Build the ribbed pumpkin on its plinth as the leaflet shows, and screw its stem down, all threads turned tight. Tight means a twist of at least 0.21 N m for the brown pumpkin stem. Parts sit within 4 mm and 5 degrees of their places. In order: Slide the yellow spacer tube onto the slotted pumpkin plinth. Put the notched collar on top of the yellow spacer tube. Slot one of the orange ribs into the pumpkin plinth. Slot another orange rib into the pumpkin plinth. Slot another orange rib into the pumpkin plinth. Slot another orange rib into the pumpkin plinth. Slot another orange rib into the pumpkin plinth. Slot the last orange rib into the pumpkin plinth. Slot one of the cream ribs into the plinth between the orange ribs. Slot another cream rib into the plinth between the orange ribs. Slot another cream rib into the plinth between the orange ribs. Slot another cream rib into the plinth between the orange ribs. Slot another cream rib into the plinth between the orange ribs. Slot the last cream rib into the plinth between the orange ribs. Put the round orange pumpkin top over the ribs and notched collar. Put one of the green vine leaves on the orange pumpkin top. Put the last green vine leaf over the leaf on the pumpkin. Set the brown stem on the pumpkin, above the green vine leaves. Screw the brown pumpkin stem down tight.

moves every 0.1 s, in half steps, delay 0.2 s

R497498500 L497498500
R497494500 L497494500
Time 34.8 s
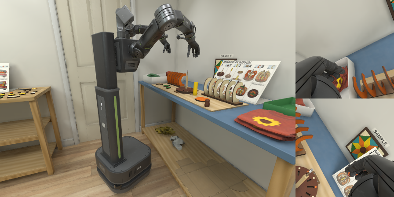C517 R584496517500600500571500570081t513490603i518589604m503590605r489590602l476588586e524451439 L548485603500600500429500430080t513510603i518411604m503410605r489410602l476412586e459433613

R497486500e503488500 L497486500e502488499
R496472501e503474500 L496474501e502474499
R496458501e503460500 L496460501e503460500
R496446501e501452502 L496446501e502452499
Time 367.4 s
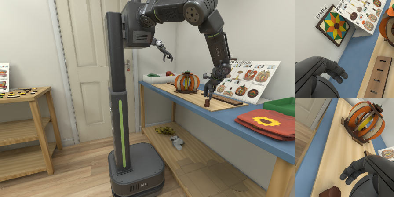C517 R589554440500600500503500600044t513511605i520567606m505568606r492534556l482533550e550455391 L553507621500600500403500522058t513496605i520426605m505425605r491466555l482467550e460441628

hold
R498498501
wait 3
R497510500
R497522500500502500500
R498538501500506500500
R498546504501508502500t500502500i500496500m500497500
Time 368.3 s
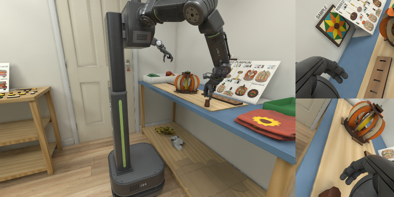C517 R589555440501600500503500600044t513511605i520567606m505568606r492534556l482533550e550455391 L553507621500600500403500522058t513496605i520426605m505425605r491466555l482467550e460441628

R497546502t500505500i500494500m500495500
R498536501500506500500m500495500
R497522500t500505500i500493500m500494500
Rt500505500i500493500m500494500
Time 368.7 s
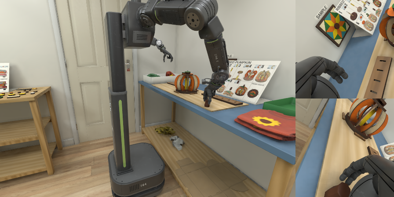C517 R589562441500600501506499600040t513512605i520564606m505565606r492534556l482533550e552460394 L553507621500600500403500522058t513496605i520426605m505425605r491466555l482467550e460441628

Rt499505500i500492500m500494500
Rt499506499i500492499m500494499
Rt500501499i500497499m500494499
Rt501505499i500496499m500499499
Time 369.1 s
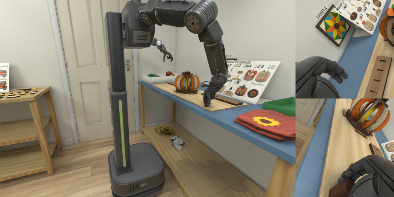C517 R589565441500600500508500600027t513518605i520557606m505558606r492534556l482533550e553462395 L553507621500600500403500522058t513496605i520426605m505425605r491466555l482467550e460441628

Rt501510498i499495499m500498499r500500499l500500499
Rt501516497i499493499m500497499r500500497l500500498
Ri499492498m500495499
R497496500m500494498l501500498
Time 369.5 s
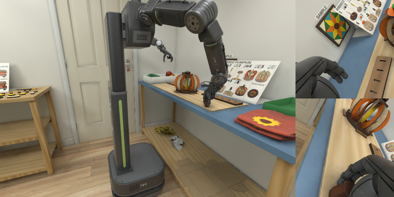C517 R589565441500600500508500600025t513518605i520554606m505556605r492534556l482533550e553462395 L553507621500600500403500522058t513496605i520426605m505425605r491466555l482467550e460441628

R499486498t502513497r500500498l501500498e492498493
R499474498r500500498
R499462498r500500498l500500498
R498458501
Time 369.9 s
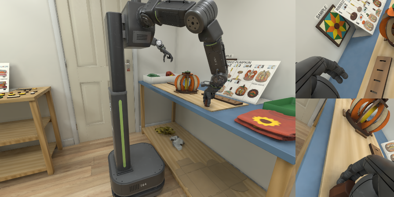C517 R589564441500600500508500600023t512519605i521554606m505556605r492534553l483533547e552461394 L553507621500600500403500522058t513496605i520426605m505425605r491466555l482467550e460441628

R498468501t502514497r500500498l500500498
hold
hold
Rr500501498l500501499
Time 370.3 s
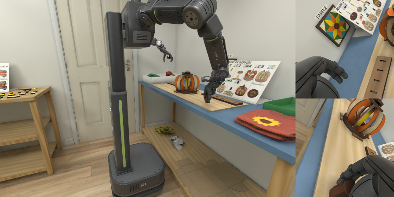C517 R589558441500600500508500600023t512519605i521554606m505556605r492534551l482533545e550458392 L553507620500600500403500522058t513496605i520426605m505425605r491466555l482467550e460441628

hold
R498496501
R497488510500498500500
R496478524
R494458548500496500500r499501499l500501499
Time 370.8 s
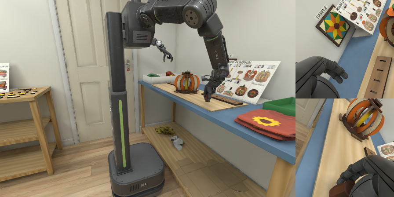C517 R589557441500600500508500600023t513519605i521554606m505556605r492535548l482534544e550457392 L553507620500600500403500522058t513496605i520426605m505425605r491466555l482467550e460441628

R494440571500496500500
R493424589499494498500
R492416597499494498500
R492412600500494500500
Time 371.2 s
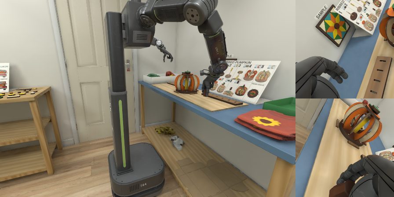C517 R589549450500600500505500600023t513519605i521554606m505556605r491535547l482535543e550455391 L553507620500600500403500522058t513496605i520426605m505425605r491466555l482467550e460441628

R490412601500494500500
R491414603500494500500e536484527
R491416606500494500500e544480534
R491424609500494500500e553480545
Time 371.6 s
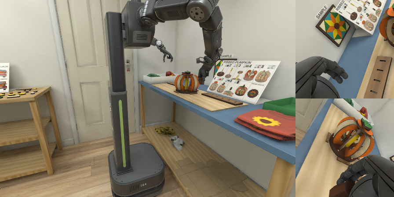C517 R588534468501600499501501600023t513519605i521554606m505556605r491535547l482535543e553451393 L553507621500600500403500522058t513496605i520426605m505425605r491466555l482467550e460441628

R489432613500492500500
R489444620500492500500t503514496i498492497r500501499
R490454624500492500500
R488468628500492500500
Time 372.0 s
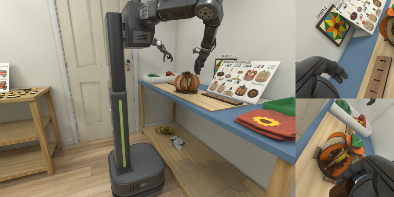C517 R587521488501600498497502600023t513519605i521554606m505556605r491535547l482535543e562448400 L553507621500600500403500522058t513496605i520426605m505425605r491466555l482467550e460441628

R489480630502492499500
R488490631502492499500e556500618
R488496631502492499500
R490498627502492499500
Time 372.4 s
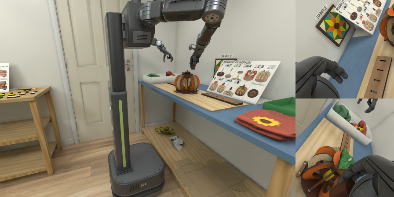C517 R586516511501600498492502600023t514520604i520554606m505556605r491536547l482535543e574448417 L553507621500600500403500522058t513496605i520426605m505425605r491466555l482467550e460441628

R490498617502492499500
R491498590500494497500
R494498561
R496500528502498499500
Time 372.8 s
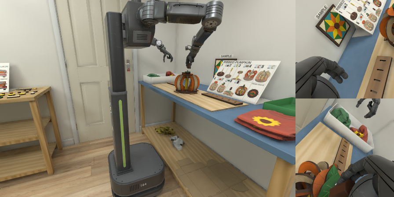C517 R584516533501600497487503599023t514520604i520554606m505556605r491536547l482535543e582449439 L553507621500600500403500522058t513496605i520426605m505425605r491466555l482467550e460441628

R497500510t501513498
hold
hold
Rt501514497m500496499
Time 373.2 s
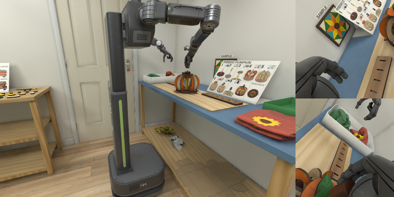C517 R584516539502600498485503599023t514519605i520554605m505555605r491536547l482535543e583450446 L553507621500600500403500522058t513496605i520426605m505425605r491466555l482467550e460441628

hold
hold
R498498494
hold
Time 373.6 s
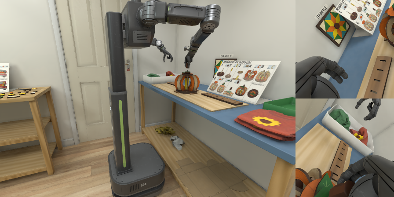C517 R584516540502600498485502599023t513519605i520554605m505556605r491536547l482535543e583450447 L553507621500600500403500522058t513496605i520426605m505425605r491466555l482467550e460441628

hold
R499500496
hold
hold
hold
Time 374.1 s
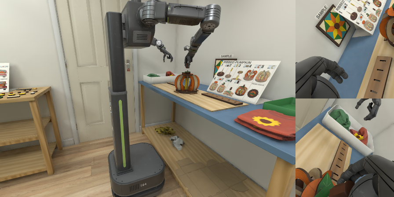C517 R584516539502600498485502599023t513519605i520554605m505556605r491536547l482535543e583450446 L553507621500600500403500522058t513496605i520426605m505425605r491466555l482467550e460441628

R499506498496498498500
R499514498493496498500e502496519
R499522498493496498500
R499524498t500514496
R500522497
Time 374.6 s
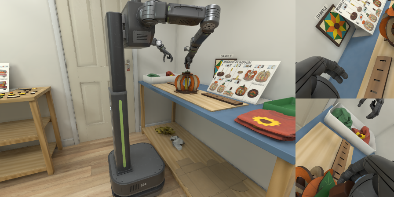C517 R584517539502600495484505599023t513519605i520554605m505556605r491536547l482535543e583450447 L553507621500600500403500522058t513496605i520426605m505425605r491466555l482467550e460441628

R499520496
R498512497500508500500
R499506498500516500500
R500502497500532500500
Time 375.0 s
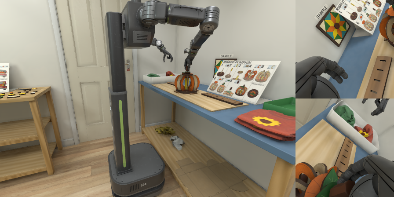C517 R584521539503600494484506598023t512520604i520554605m505556605r491536547l482535543e583451449 L553507621500600500403500522058t513496605i520426605m505425605r491466555l482467550e460441628

R500502497500548500500
R500502497500562500500t504514497i499493498
R500502497500570500500
R500502497502572499500
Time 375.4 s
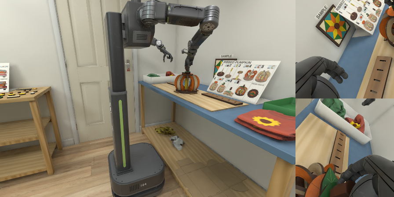C517 R584522539501600493505507600022t511520604i520554605m506556605r491536547l482535543e583451449 L553507621500600500403500522058t513496605i520426605m505425605r491466555l482467550e460441628

R500502497500574497500
R500502497500570497500e496526518
R500502497500564500500
R500500497500550500500
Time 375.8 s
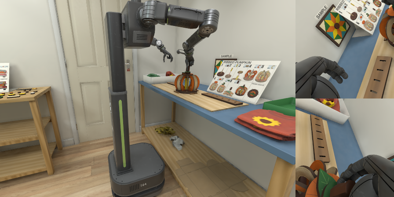C517 R584522539499600493547506588022t512520604i521554605m506556605r491536547l482535543e583454449 L553507621500600500403500522058t513496605i520426605m505425605r491466555l482467550e460441628

R500500497500536500500
hold
hold
hold
